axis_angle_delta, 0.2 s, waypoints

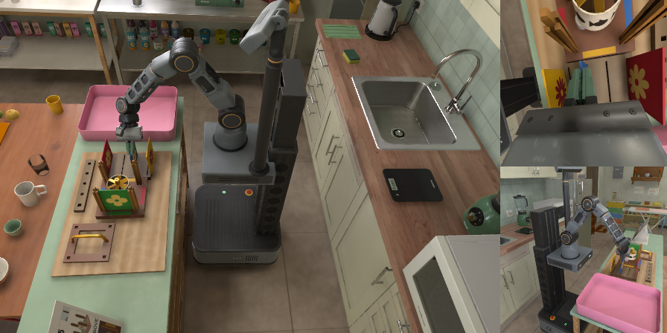R 471 116 152, -2 60 -80, 100 5 1, 3. Base. Camera 106 1133 1336, -8 -62 -78, -100 4 7

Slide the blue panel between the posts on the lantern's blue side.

position: 0.1 0.1 3.2; rotation: -0.86 -0.49 0.15 0.1; gripper: 0.0
base: 0.0 0.0 0.0
